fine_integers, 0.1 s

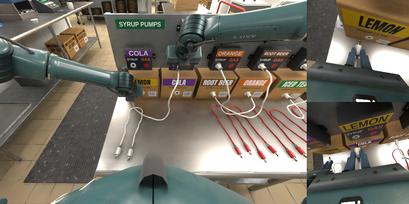R 578 -103 246, 58 -1 -81, 0 -100 1, 16. L 579 101 84, 57 0 -82, -1 -100 -1, 16. Base. Head 0 46. Camera 110 0 520, 70 0 -72, 0 -100 0
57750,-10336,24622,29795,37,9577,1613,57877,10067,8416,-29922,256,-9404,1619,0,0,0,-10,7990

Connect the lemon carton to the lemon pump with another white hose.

57736,-10378,24612,29800,6,9555,1,57978,9667,8217,-29928,216,-9388,12,3,16,0,-27,7975
